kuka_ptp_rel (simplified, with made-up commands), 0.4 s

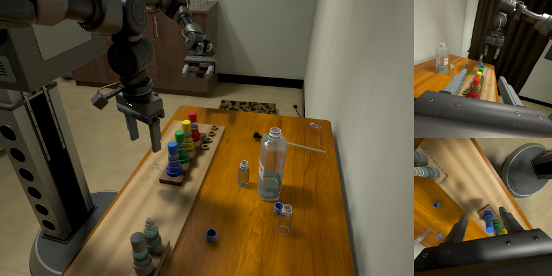R joints 110 27 -114 119 -69 8 112, 458 -192 182, 0 0 -100, -93 38 0, 70. L joints 59 66 -96 111 10 36 -120, 453 191 200, 17 -99 -1, -99 -17 1, 70. Torso joints 704. Base. Camera 794 -728 590, -27 79 -55, 95 31 -2

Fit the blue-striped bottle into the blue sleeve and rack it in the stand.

R: PTP_REL {A1 0.20, A2 2.16, A3 -0.23, A4 1.73, A5 -0.28, A6 -0.53, A7 -0.54}
L: PTP_REL {A1 0.07, A2 -0.06, A3 -0.01, A4 0.11, A5 -0.09, A6 -0.20, A7 -0.03}
